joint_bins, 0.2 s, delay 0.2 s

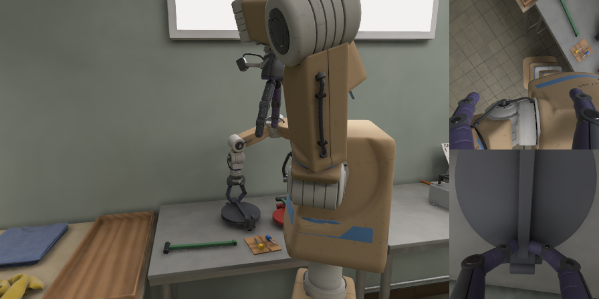R joints 100 45 -121 83 -67 3 90, 439 -418 950, 7 -9 -99, 78 63 -1, 9, tips 0 -14 144, 0 11 144. L joints 3 146 53 111 81 115 47, 131 223 1406, 14 0 -99, 0 -100 0, 126, tips 0 75 146, 0 -74 147. Torso joints 593. Base. Camera 1 801 1473, 37 -91 -19, -93 -37 -3

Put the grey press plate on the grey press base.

126 127 128 123 129 132 125 0 128 128 128 128 128 128 128 128 128 128 128 128 128 255 128 128 128 128 128 128 128 128 128 128
